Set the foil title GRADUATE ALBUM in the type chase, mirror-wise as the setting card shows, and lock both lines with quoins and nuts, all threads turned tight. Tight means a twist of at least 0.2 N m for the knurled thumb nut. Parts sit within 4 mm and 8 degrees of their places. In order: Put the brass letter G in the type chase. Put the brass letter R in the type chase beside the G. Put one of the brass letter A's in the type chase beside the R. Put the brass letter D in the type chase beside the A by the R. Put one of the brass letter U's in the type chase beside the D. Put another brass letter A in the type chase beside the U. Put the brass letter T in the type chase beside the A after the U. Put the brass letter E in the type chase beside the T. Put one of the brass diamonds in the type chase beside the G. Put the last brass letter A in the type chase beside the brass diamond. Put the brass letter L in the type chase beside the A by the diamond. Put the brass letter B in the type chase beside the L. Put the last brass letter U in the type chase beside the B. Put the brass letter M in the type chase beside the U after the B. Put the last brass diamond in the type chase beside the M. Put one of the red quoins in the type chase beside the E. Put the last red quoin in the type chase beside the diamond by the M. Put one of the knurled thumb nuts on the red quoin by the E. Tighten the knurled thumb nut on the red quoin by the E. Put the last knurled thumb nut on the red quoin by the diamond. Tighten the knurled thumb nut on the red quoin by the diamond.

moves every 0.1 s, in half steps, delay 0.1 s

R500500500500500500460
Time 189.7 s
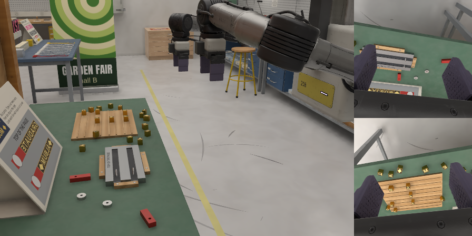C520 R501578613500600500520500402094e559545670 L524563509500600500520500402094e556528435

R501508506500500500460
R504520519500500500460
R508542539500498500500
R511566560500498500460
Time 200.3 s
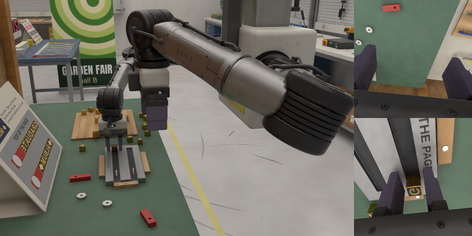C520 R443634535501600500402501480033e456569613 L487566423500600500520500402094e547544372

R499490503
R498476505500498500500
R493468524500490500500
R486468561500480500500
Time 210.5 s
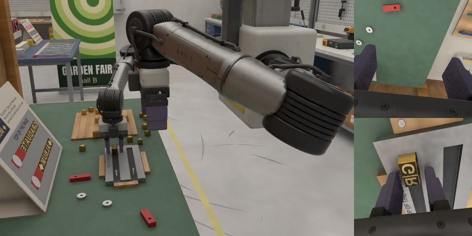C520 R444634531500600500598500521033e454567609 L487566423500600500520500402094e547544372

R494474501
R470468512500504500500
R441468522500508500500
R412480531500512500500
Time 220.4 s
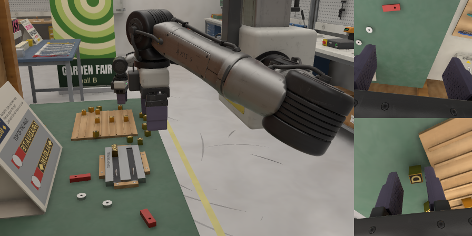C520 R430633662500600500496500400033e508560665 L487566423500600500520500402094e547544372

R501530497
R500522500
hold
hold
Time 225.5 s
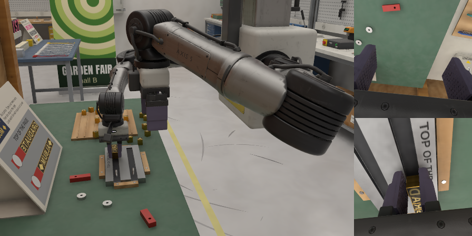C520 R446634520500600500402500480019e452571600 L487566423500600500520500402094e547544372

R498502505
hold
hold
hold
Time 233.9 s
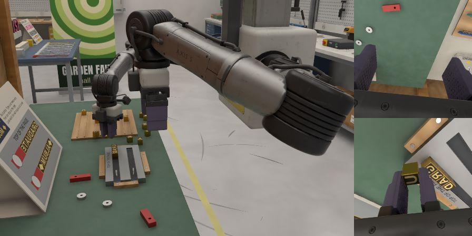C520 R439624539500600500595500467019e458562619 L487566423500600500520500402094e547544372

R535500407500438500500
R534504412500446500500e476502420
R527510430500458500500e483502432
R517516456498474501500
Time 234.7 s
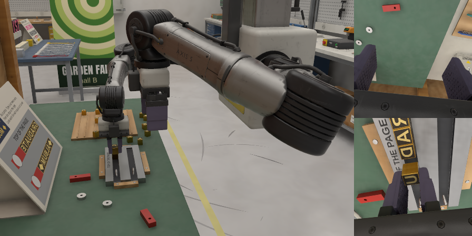C520 R447627516500600500598500520019e450564596 L487566423500600500520500402094e547544372

hold
R498508501
R498518501
R498524501500498500500
R500522500
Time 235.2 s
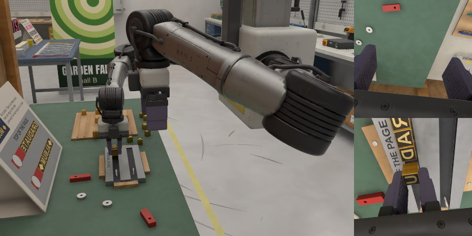C520 R447629516500600500598500520019e450565596 L487566423500600500520500402094e547544372

R500518500
R500514500
R498508501
R497506504
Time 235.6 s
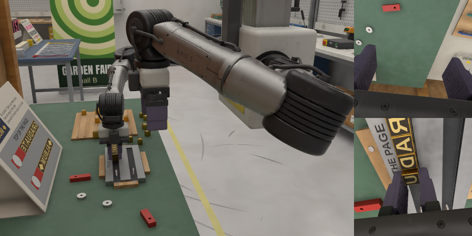C520 R447633516500600500598500521019e450568595 L487566423500600500520500402094e547544372

R498502505
R498502505
hold
hold
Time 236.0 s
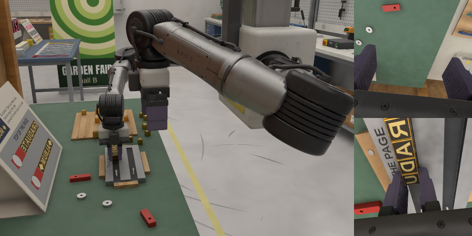C520 R447634516500600500598500521019e451568596 L487566423500600500520500402094e547544372

hold
R499500503502500499514
hold
hold
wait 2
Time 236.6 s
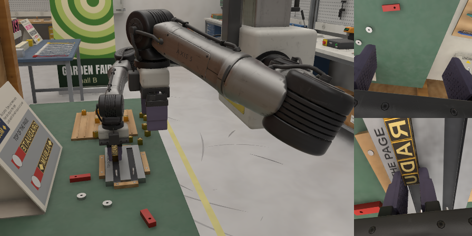C520 R447634516500600500598500521019e451568596 L487566423500600500520500402094e547544372

hold
R500500500
hold
R499490503500502500500
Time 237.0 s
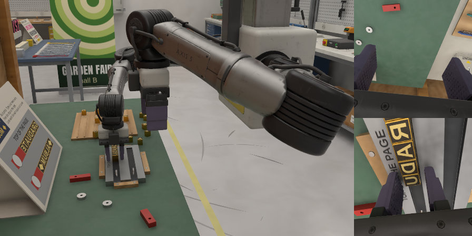C520 R447634517500600500598500521033e451568596 L487566423500600500520500402094e547544372

R500476504
R501468527500510500500
R503468567500522500500
R505478603500534500500e527478597
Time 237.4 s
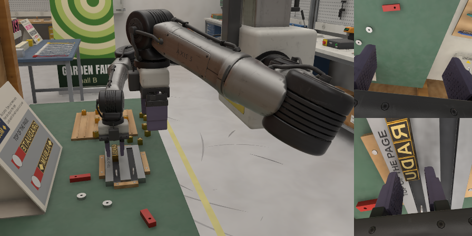C520 R447630519500600500598500518033e451566599 L487566423500600500520500402094e547544372

R507492622500542500500
R506498625500550500500
R507500622502554499500
R506500621502558499500
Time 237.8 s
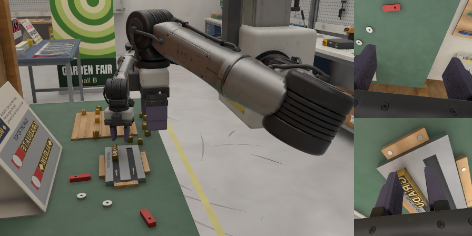C520 R448627544500600500599500487033e460563623 L487566423500600500520500402094e547544372

R505500619502560499500e573492597
R506500618500560500500e580486593
R505500616500562500500
R505500616502562499500
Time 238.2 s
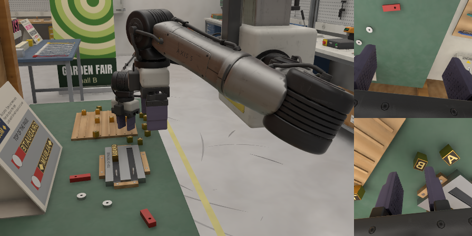C520 R450627569500600500584500446033e476561644 L487566423500600500520500402094e547544372

R505498616502562499500
R505500616500560500500
R506500618500560500500
R507500622502558499500
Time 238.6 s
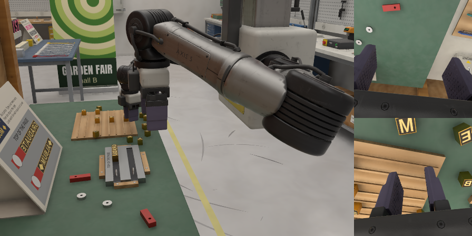C520 R451627595500600500550500414033e496560660 L487566423500600500520500402094e547544372

R506500625502554499500
R507500622501548502500
R505502616501540502500
R505506596502530499500
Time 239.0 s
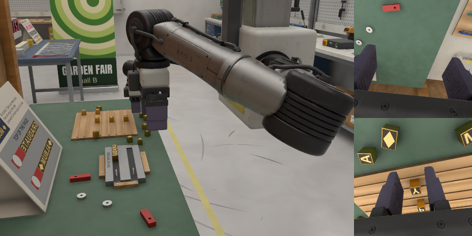C520 R453627621501600500512500401033e516558668 L487566423500600500520500402094e547544372

R503510563502518499500
R500512530500510500500
R500508512
hold
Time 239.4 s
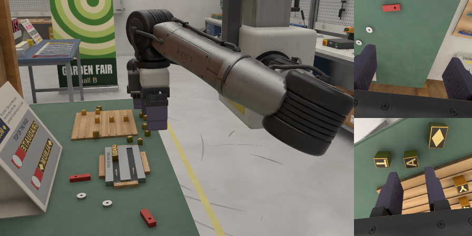C520 R454629636501600500495500400033e523557670 L487566423500600500520500402094e547544372

hold
hold
R499506498
R501516497
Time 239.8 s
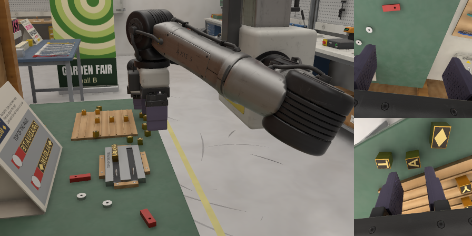C520 R454629637501600500495500400033e523557670 L487566423500600500520500402094e547544372

R501528497501500502500
R501536497
R501532497
R499522498
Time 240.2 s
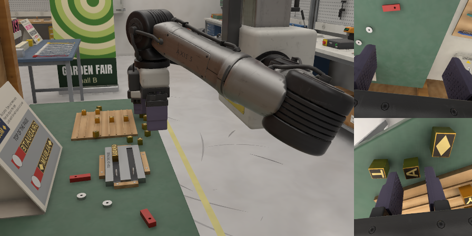C520 R454635636500600501495501400033e522558670 L487566423500600500520500402094e547544372

R500510500
hold
hold
R500500500500498500477
hold
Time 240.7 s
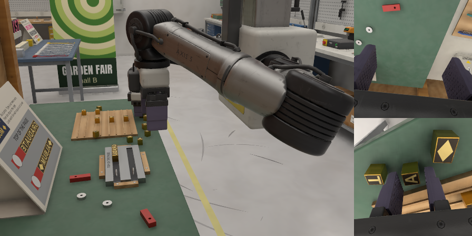C520 R454637636500600501495501400033e521558670 L487566423500600500520500402094e547544372

hold
hold
hold
hold
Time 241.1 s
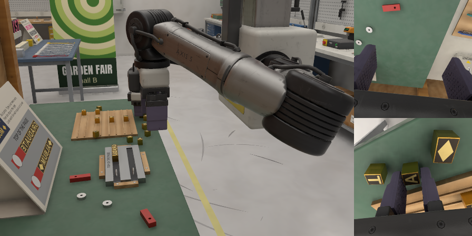C520 R454637636500600501496501400020e520558670 L487566423500600500520500402094e547544372

hold
hold
R500490500
R500474500
R499454494500498500500
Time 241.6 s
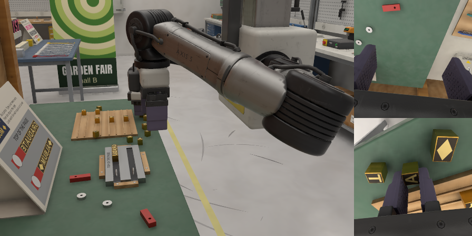C520 R454636636500600501496501400019e521558670 L487566423500600500520500402094e547544372

R499440482500494500500
R498446451500486500500
R497470412500474500500
R495488384500462500500
